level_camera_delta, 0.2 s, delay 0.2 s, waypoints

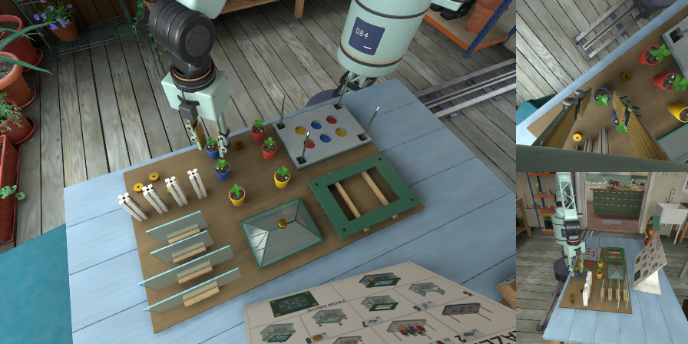R -135 613 450, 0 100 0, 93 0 -37, 56. Base. Camera 680, -1 86 50, 100 1 0

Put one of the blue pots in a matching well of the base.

R500502500499500500482 B500500500
